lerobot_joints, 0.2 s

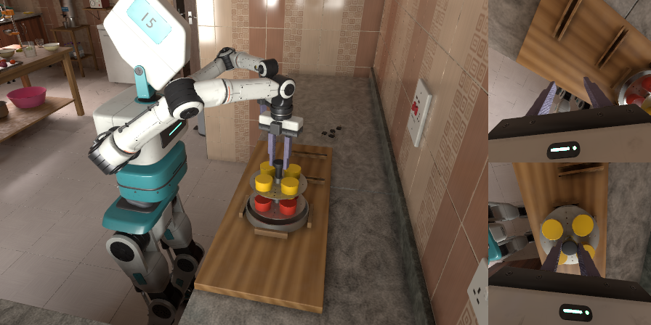R joints 130 1 -126 64 -39 83 152, 514 -21 234, 0 0 -100, 96 -26 0, 38. L joints 126 60 -110 109 -72 95 -92, 419 300 195, 2 2 -100, 66 -75 0, 71. Torso joints 383. Base. Camera 652 -1007 832, -22 83 -51, 97 24 -1
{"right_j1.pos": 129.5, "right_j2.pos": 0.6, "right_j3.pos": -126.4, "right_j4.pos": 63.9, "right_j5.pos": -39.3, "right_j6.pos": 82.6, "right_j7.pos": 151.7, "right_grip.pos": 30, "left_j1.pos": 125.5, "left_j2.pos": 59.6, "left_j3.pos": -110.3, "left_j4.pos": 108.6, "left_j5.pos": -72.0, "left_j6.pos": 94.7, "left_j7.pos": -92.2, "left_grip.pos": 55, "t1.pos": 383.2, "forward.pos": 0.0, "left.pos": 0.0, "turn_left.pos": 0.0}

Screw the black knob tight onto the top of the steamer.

{"right_j1.pos": 130.3, "right_j2.pos": 0.1, "right_j3.pos": -128.0, "right_j4.pos": 63.9, "right_j5.pos": -37.6, "right_j6.pos": 82.1, "right_j7.pos": 161.0, "right_grip.pos": 22, "left_j1.pos": 125.5, "left_j2.pos": 59.6, "left_j3.pos": -110.3, "left_j4.pos": 108.6, "left_j5.pos": -72.0, "left_j6.pos": 94.6, "left_j7.pos": -92.2, "left_grip.pos": 55, "t1.pos": 383.2, "forward.pos": -0.1, "left.pos": 0.0, "turn_left.pos": 0.0}
